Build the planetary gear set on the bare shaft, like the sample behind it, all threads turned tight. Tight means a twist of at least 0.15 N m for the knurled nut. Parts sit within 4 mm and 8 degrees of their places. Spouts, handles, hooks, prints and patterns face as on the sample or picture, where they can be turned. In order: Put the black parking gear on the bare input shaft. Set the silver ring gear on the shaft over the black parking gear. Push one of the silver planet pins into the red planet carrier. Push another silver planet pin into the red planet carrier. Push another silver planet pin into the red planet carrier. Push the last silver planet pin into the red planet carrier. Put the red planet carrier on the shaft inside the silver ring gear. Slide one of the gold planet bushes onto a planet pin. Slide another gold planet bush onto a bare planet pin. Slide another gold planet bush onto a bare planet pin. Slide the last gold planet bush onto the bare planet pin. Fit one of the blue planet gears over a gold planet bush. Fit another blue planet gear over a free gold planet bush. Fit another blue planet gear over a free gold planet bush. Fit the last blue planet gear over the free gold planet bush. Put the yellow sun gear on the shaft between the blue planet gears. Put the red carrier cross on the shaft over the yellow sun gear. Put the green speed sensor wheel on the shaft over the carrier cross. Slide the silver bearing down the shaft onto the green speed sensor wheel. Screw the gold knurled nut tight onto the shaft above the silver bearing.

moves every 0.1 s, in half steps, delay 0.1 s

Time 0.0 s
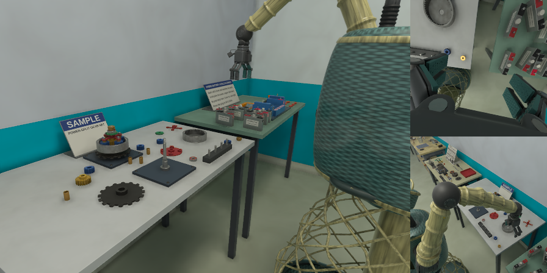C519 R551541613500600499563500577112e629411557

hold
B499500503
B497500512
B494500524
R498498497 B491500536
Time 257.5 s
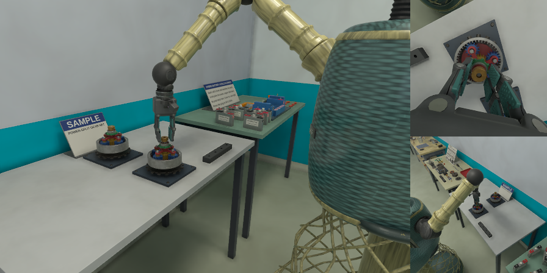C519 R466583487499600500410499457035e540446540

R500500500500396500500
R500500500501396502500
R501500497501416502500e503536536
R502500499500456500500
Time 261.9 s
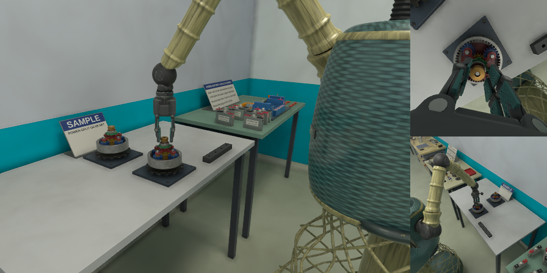C519 R466583487500600499598500520035e535428468

R499500498500396500500
R501498497500396500500
R500498500501396502500
R501500502501394502500
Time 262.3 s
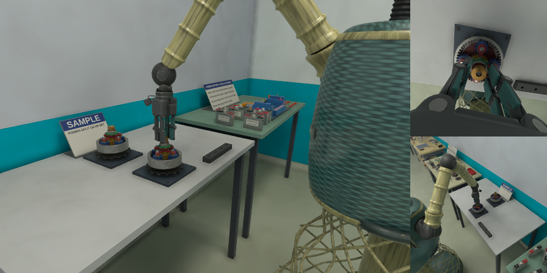C519 R466583487500600499554501584035e536428485

R502500499500394500500
R501500497500396500500
R500500500501396502500
R500500500501396502500e507522583
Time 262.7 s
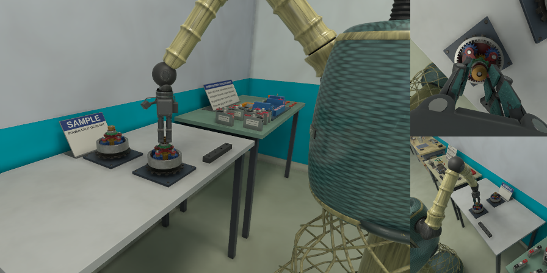C519 R466583487500600499477501597035e538429502

R500500500503396501500
R500500500500396500500
R501500497500396500500
R500500500501396502500e507540580
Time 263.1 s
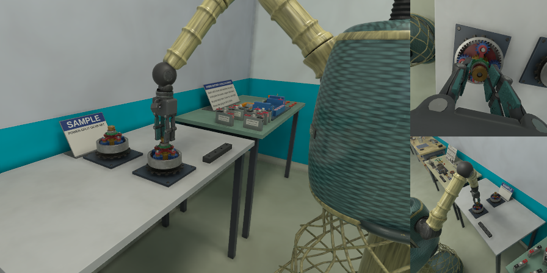C519 R466583487500600499414500551035e539435520

R500500500501396502500
R500500500501396502500
R501500497503396501500
R501500497502394499500e504548563
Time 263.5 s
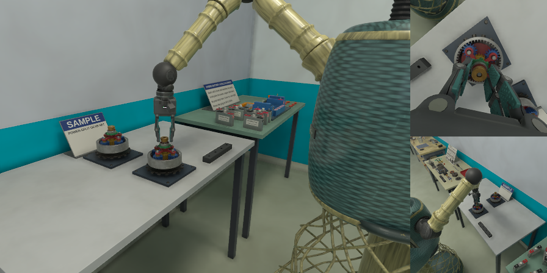C519 R466583487499600500406499465035e540446539

R499500498500394500500
R500502500500394500500
R502500499501396502500e504546549
R501498497501404502500
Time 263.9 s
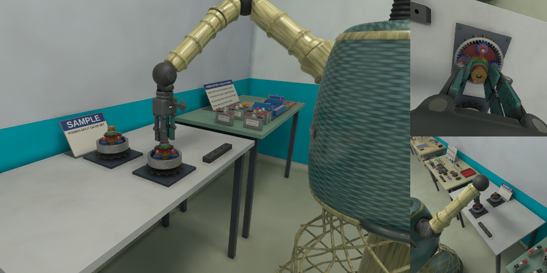C519 R466583487499600499451499413035e541454549

R500500500500440500500
R500500500500480500500
R501500497500496500500
R501500497500500500465
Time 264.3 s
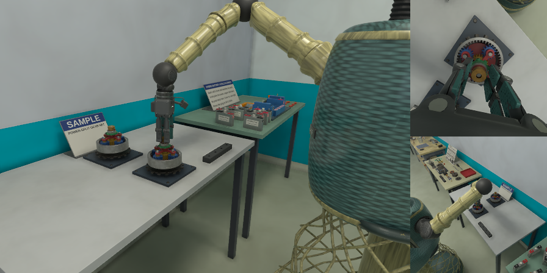C519 R466583487499600499486499401035e542459555

hold
R500500500
hold
hold
hold
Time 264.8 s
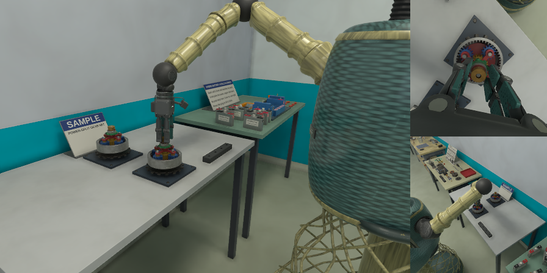C519 R466583487499600499486499401031e542459554

hold
hold
R500500500500544500494
R500500500499588498500e497466469
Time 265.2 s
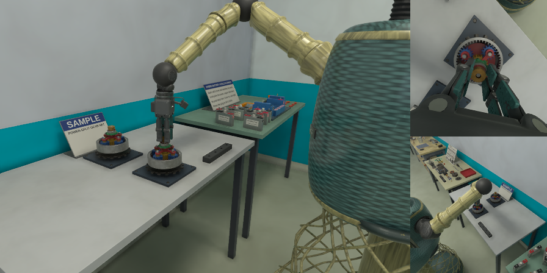C519 R466583487499600499482499402026e542459554

R502500499499606498500
R502500499499608498500e497456453
R502500499500606500500
R502500499500604500500
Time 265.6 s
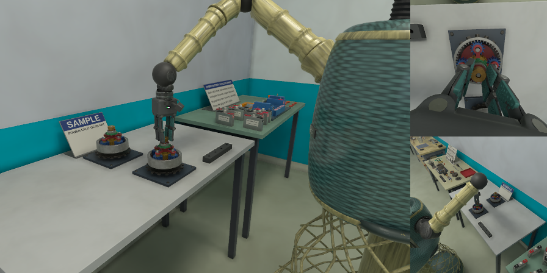C519 R466583487499600499418499443026e541451546

R503500501499606498500e495456439
R503500501499606498500
R503500501499608498500
R504500500501606497500
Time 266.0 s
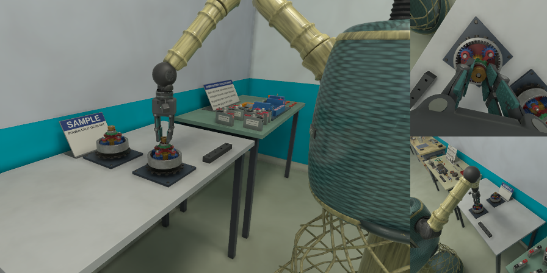C519 R465583487499600499402499519026e540441533

R504500500501606497500e493464420
R504500500501606497500
R504500500501606497500
R504500500501604497500
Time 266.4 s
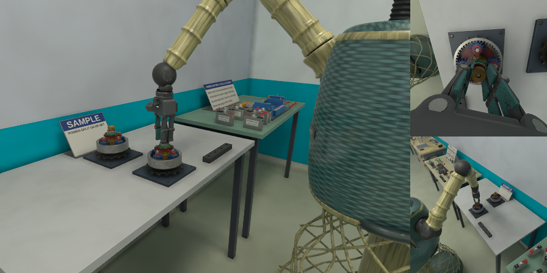C519 R465584487499600499446500584026e539433516

R504500500499604498500
R504500500499606498500
R504500500499606498500
R504500500498606497500e493492427
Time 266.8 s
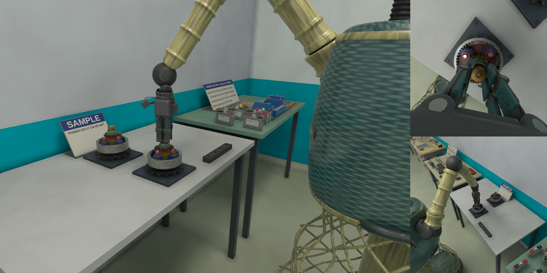C519 R465584487499600499522501597026e537429498

R504500500498604497500
R504500500499606498500
R504500500501606497500
R504500500501606497500e494504422
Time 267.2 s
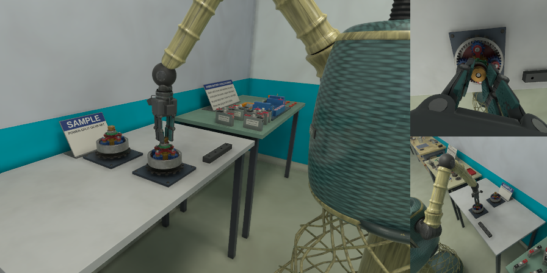C519 R465584487499600499585501552026e536428481

R504500500499606498500
R504500500499598498510
R504498500501560497500
R503498498501520497500
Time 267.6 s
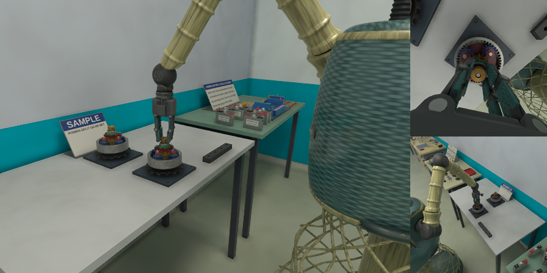C519 R466584487499600499598500481035e534429465

R500500500500504500500
R501502502500492500500
R500500500500454500500
R499498498501416502500
